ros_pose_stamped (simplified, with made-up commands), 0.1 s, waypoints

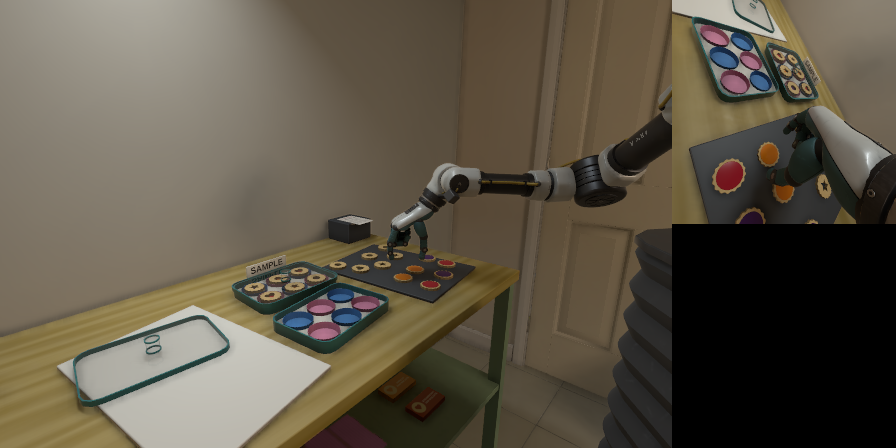R 450 -479 81, 0 0 -100, 99 13 0, 42, tips 15 7 125, 15 85 126, 6 43 74, -10 40 66, -21 39 59. Base. Camera 479 440 411, 16 -95 -26, -99 -16 -3
pose: {position: {x: 0.4503, y: -0.4786, z: 0.0815}, orientation: {x: -0.661, y: -0.751, z: -0.002, w: 0.001}}
gripper: {position: 0.0415}
thumb: {thumb_x: 0.0146, thumb_y: 0.0074, thumb_z: 0.1247}
index: {index_x: 0.0148, index_y: 0.0846, index_z: 0.1256}
middle: {middle_x: 0.0060, middle_y: 0.0432, middle_z: 0.0738}
ring: {ring_x: -0.0099, ring_y: 0.0400, ring_z: 0.0657}
little: {little_x: -0.0211, little_y: 0.0389, little_z: 0.0594}
base: {forward: 0.0000, left: 0.0000, turn_left: 0.000}

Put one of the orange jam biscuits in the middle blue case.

pose: {position: {x: 0.4621, y: -0.4830, z: 0.0495}, orientation: {x: -0.668, y: -0.744, z: -0.001, w: -0.001}}
gripper: {position: 0.0379}
thumb: {thumb_x: 0.0146, thumb_y: 0.0104, thumb_z: 0.1247}
index: {index_x: 0.0148, index_y: 0.0806, index_z: 0.1256}
middle: {middle_x: 0.0060, middle_y: 0.0432, middle_z: 0.0718}
ring: {ring_x: -0.0099, ring_y: 0.0410, ring_z: 0.0637}
little: {little_x: -0.0211, little_y: 0.0399, little_z: 0.0574}
base: {forward: -0.0002, left: -0.0003, turn_left: 0.000}
